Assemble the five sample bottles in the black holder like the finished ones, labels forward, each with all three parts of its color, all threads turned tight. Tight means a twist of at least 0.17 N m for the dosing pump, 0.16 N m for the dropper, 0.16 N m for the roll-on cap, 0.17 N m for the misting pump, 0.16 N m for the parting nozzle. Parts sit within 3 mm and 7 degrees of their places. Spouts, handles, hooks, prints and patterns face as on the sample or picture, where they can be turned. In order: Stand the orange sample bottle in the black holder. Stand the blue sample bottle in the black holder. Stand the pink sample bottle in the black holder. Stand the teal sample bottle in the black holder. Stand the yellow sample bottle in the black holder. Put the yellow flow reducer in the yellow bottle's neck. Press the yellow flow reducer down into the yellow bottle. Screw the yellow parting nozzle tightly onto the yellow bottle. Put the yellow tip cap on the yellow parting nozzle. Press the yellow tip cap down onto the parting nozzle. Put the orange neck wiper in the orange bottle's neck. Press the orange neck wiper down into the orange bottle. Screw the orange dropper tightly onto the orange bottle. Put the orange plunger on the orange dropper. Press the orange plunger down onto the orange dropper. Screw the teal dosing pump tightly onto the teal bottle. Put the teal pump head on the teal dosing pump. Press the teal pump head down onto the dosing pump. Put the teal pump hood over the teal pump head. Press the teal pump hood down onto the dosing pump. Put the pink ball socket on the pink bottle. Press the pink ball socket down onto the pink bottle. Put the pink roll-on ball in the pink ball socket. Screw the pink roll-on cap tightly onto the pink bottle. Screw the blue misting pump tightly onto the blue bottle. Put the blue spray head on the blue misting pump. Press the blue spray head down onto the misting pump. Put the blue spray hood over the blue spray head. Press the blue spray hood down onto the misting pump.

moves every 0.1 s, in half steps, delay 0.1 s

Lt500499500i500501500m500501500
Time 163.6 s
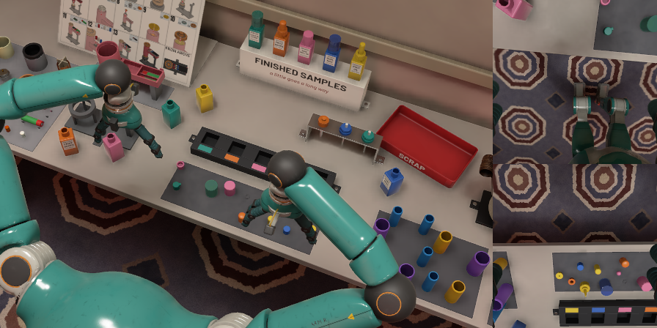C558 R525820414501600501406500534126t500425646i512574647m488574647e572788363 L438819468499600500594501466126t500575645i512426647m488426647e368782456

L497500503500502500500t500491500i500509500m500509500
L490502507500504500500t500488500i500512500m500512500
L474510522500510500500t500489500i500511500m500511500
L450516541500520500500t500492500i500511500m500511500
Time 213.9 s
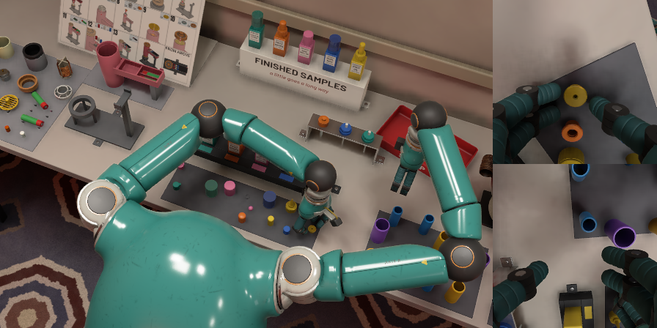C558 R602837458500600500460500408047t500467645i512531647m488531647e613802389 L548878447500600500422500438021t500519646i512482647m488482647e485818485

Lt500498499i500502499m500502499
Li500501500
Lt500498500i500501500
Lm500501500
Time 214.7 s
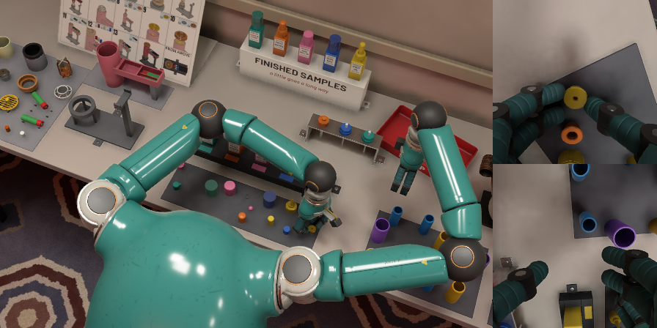C558 R602837458500600500460500408047t500467645i512531647m488531647e613802389 L548878447500600500422500438015t500517645i512483646m488484646e485818485

L502448510500494500500e496464499
L502422521500480500500
L508406552500450500500
L512404586500422500500
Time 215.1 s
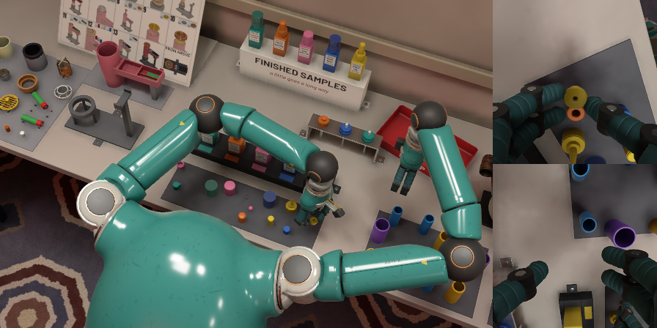C558 R602837458500600500460500408047t500467645i512531647m488531647e613802389 L549865451500600500430500429015t500517645i512484646m488484646e482809486

L514418607500402497500
L517436613501394499500
L517470601501406499500
L515498580501424499500
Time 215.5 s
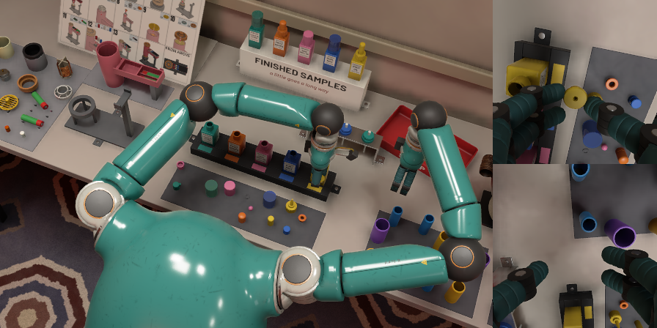C558 R602837458500600500460500408047t500467645i512531647m488531647e613802389 L553849476501600501502501400015t500517645i512483646m488484646e479802486

L507516548501454499500
L503520520503482500500
L502514504
L501506499500500500500
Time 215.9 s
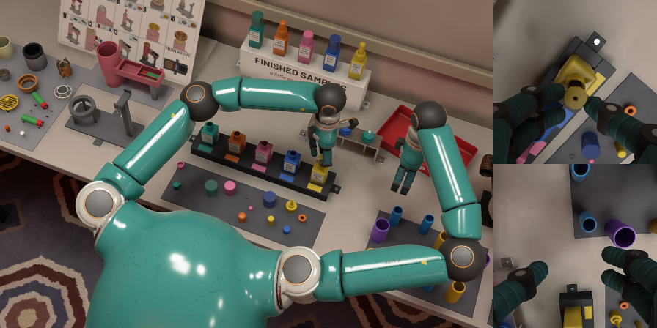C558 R602837458500600500460500408047t500467645i512531647m488531647e613802389 L554852483501600502523502403015t500517645i512483646m488484646e479803486

hold
hold
L500504500
L499508499
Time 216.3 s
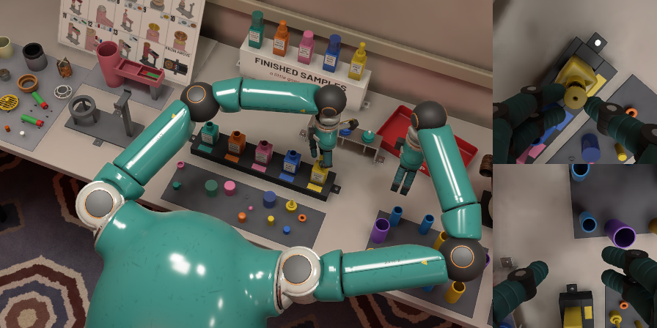C558 R602837458500600500460500408047t500467645i512531647m488531647e613802389 L554852482501600502523501403015t500517645i512483646m488484646e479804487

L497510500
L499510501
L500514500
L501516499
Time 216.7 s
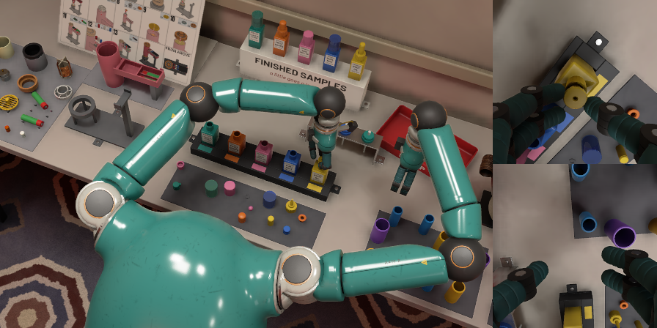C558 R602837458500600500460500408047t500467645i512531647m488531647e613802389 L554855482501600502523501403015t500517645i512483646m488484646e479805487

L500512500
L500508500
hold
hold
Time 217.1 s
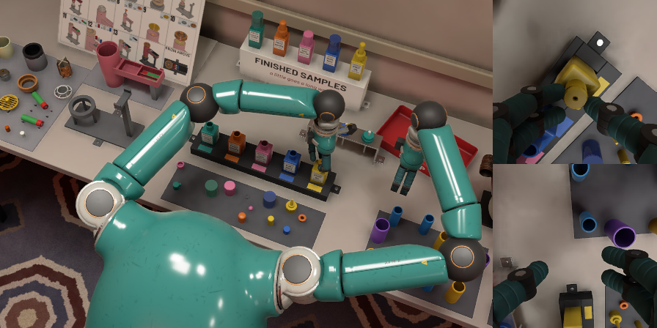C558 R602837458500600500460500408047t500467645i512531647m488531647e613802389 L554857482501600502523501403015t500517645i512484646m488484646e479806488

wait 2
L500498500i500501500
Lt500502500i500498500m500498500
L500498500t500503500i500497500m500497500
L500492500t500505500i500495500m500495500
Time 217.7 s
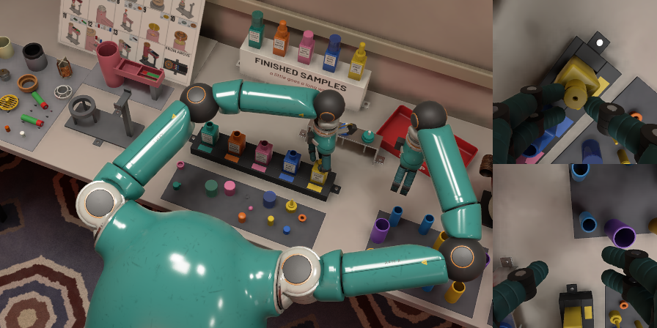C558 R602837458500600500460500408047t500467645i512531647m488531647e613802389 L554857482501600502523501403018t500518645i512482646m488483646e479806488

L500484500t500505500
L500482503497500500500m500497500
L500484508m500498500
L501492523494500500500
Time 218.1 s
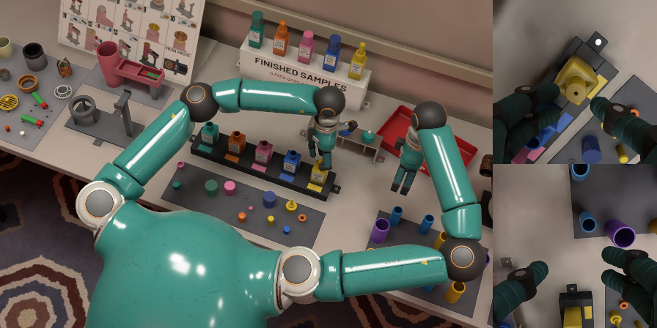C558 R602837458500600500460500408047t500467645i512531647m488531647e613802389 L554853483501600500523500403027t500523645i512479646m488479646e479804487

L499500533490500499500
L499504530490500499500
L501504520493500499500
L502510507
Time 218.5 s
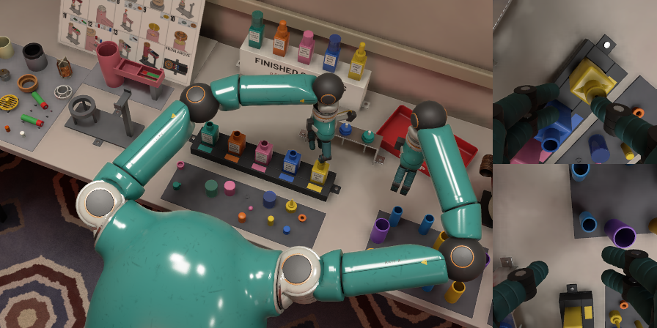C558 R602837458500600500460500408047t500467645i512531647m488531647e613802389 L554854489502600494523493403027t500523645i512478646m488479646e479806488

L500516500
L500522500
L500526500t500501501m500499501
L500532500
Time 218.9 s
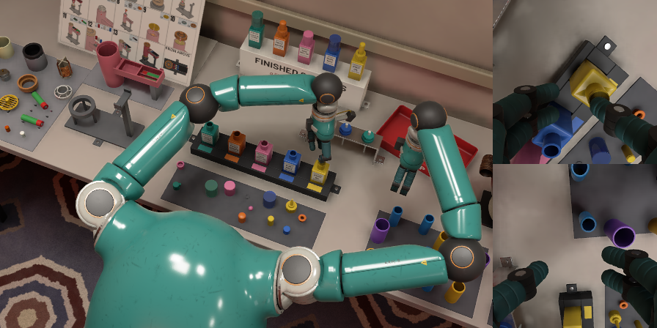C558 R602837458500600500460500408047t500467645i512531647m488531647e613802389 L554855488503600493523492403026t500521644i512478646m488478646e479807489

L501538501t500503502
L500538503502500504500t500504503
Lt500505504
Lt500506505
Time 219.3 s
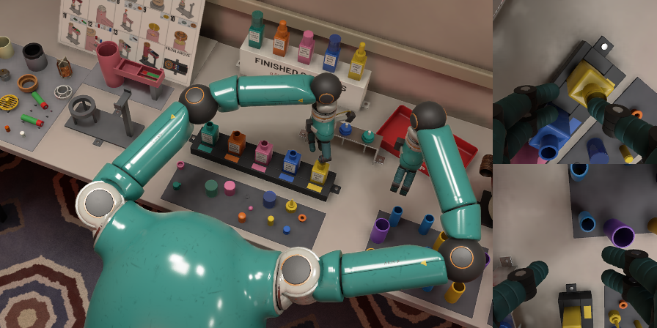C558 R602837458500600500460500408047t500467645i512531647m488531647e613802389 L554855488503600491523490403025t500520643i512478646m488477647e479808489

Lt500507505
Lt500508505
hold
L499536504t500509505
L500526503t500510505
L500514503
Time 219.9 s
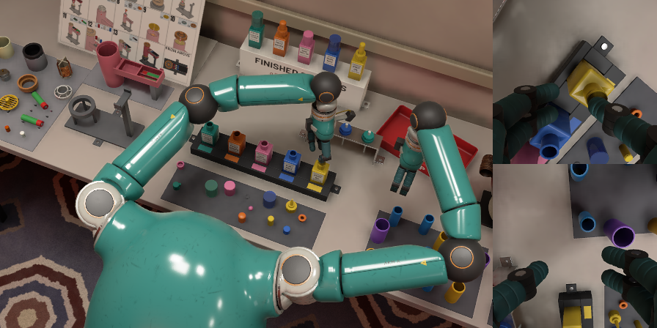C558 R602837458500600500460500408047t500467645i512531647m488531647e613802389 L554855488503600491523490403026t500521645i512478646m488477647e479808489

L499492499507494504500t500509504
L498472493506482503500t500512503i500497500m500498500
L493470485504452501500t500506500
L485482475503424503500t500498497i500497500e478466506
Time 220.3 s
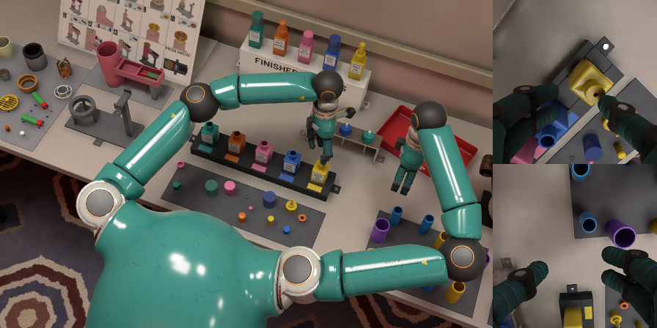C558 R602837458500600500460500408047t500467645i512531647m488531647e613802389 L553850486503600494547493412039t500532648i512476646m488476647e478804488

L478496465503408503500t500494497e472462509
L471500456503402503500m500499500e468464511
L466508449502400504500
L465514444499398504500
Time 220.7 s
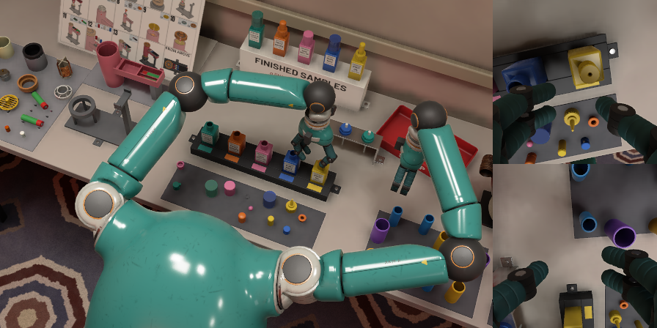C558 R602837458500600500460500408047t500467645i512531647m488531647e613802389 L546851476504600499593496465034t500527646i512475646m488475647e472797490

L465524444499396504500
L465534447499396504500
L468544453499396504500
L474550461499398504500e498484493
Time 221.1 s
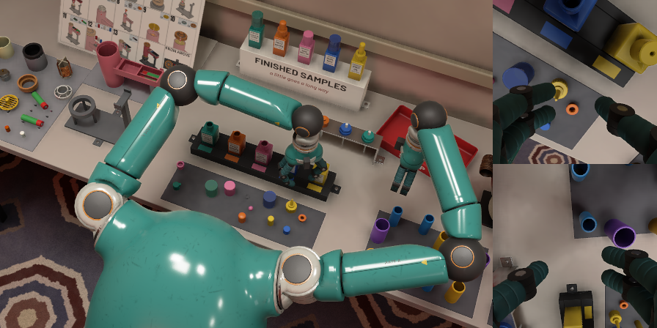C558 R602837458500600500460500408047t500467645i512531647m488531647e613802389 L540858466502600501595498531034t500527646i512475646m488475647e468793491

L482546475499416504500e503488491
L491532486499446501500
L497516494499474501500
L499506499
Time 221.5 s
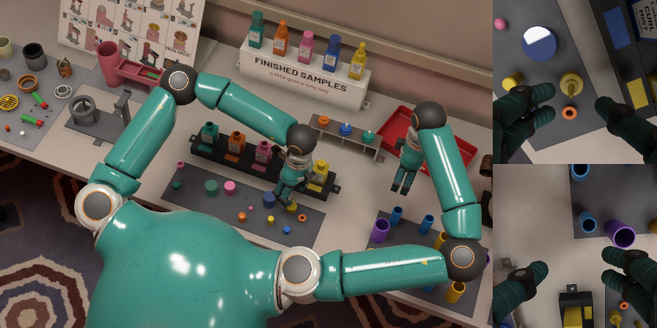C558 R602837458500600500460500408047t500467645i512531647m488531647e613802389 L537865463500600500573500568034t500527646i512475646m488475647e469791489

L500502500500498500500
hold
hold
L501508499
L501520499
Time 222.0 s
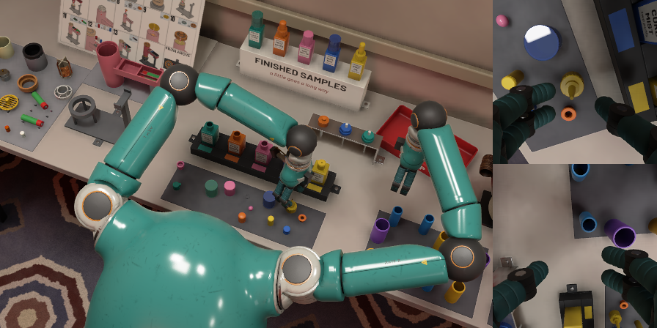C558 R602837458500600500460500408047t500467645i512531647m488531647e613802389 L537865463500600500572500569034t500527646i512475646m488475647e469792489

L500536497
L501546499
L500546500
L499540501t500495499i500504500m500505499
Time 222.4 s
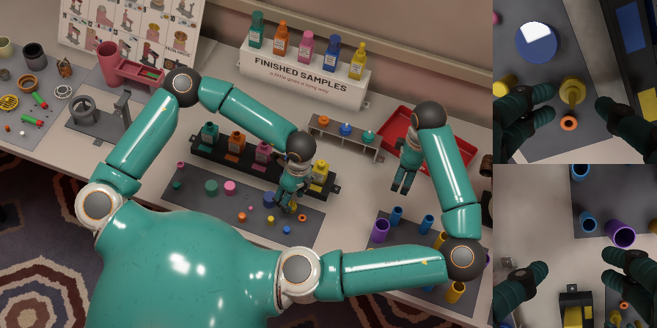C558 R602837458500600500460500408047t500467645i512531647m488531647e613802389 L537873462500600500573500569034t500527646i512475646m488475647e471796490

L500526500t500494499i500505500m500506499
L500514500t500494500m500506500
Lt500495500i500505500m500505500
L500502500t500496500i500505500m500504500
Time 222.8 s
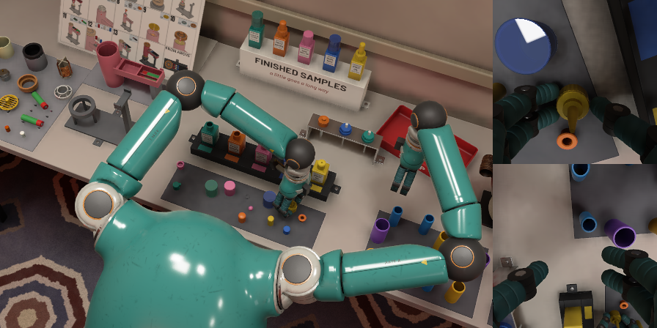C558 R602837458500600500460500408047t500467645i512531647m488531647e613802389 L537878462500600500573500569023t500521646i512480647m488481647e472798491

Lt500499500i500501500m500501500
Lt500496498i500502499m500503499
L500500500t500492497i500504498m500505498
L501490501500494500500t500491497i500506498m500507498
L504476504499484499500
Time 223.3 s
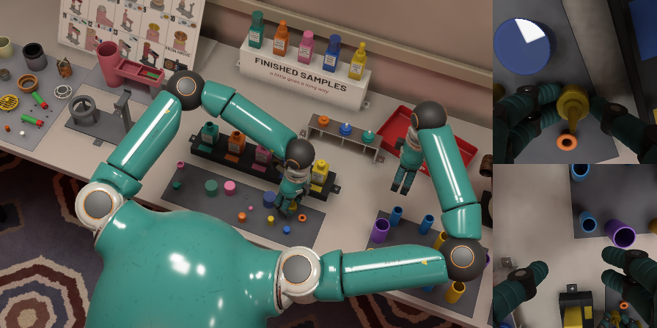C558 R602837458500600500460500408047t500467645i512531647m488531647e613802389 L537877462500600500572500570021t500519645i512481646m488481646e472798491

L512448514500458500500i500506498
L518422522500432500500
L529406530500412500500
L535406539499400501500
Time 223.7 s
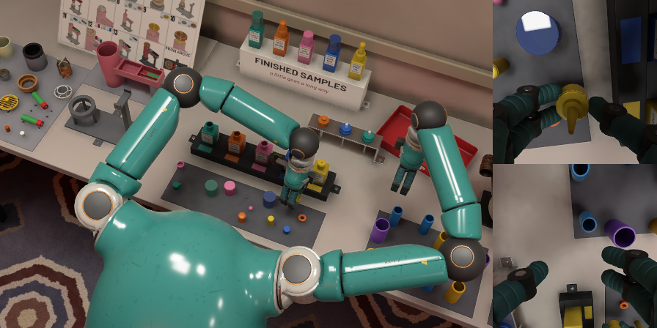C558 R602837458500600500460500408047t500467645i512531647m488531647e613802389 L540865466500600500541500591021t500519645i512481646m488482647e471790487

L541420544499392501500
L541444547500390500500e526474461
L539472546501392501500
L538490541501394501500
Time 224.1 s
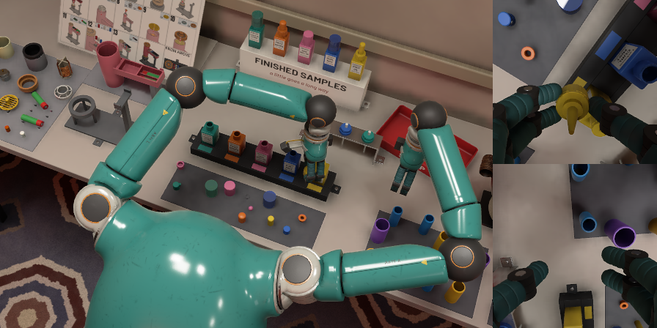C558 R602837458500600500460500408047t500467645i512531647m488531647e613802389 L549850476499600500463500593021t500519645i512481646m488482647e476785479

L531500535500404500500
L522504526500420500500
L513508515500448500500
L506512508501474499500
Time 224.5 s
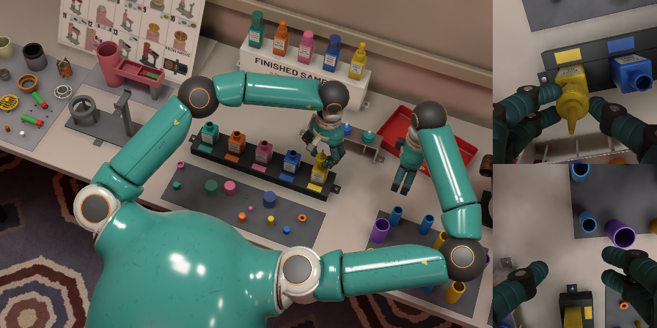C558 R602837458500600500460500408047t500467645i512531647m488531647e613802389 L554850482499600499414499551021t500519645i512481646m488482647e481787476

L503510503501490499500
hold
L500500500500500500500
hold
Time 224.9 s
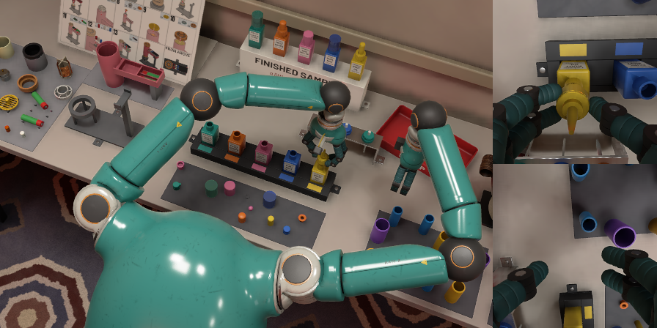C558 R602837458500600500460500408047t500467645i512531647m488531647e613802389 L555851483499600500410500544021t500519645i512481646m488482647e481788476

L500500500500498500500
L500502500500488500500
L500504500501476499500
L499506499503464497500
L499506499503458497500
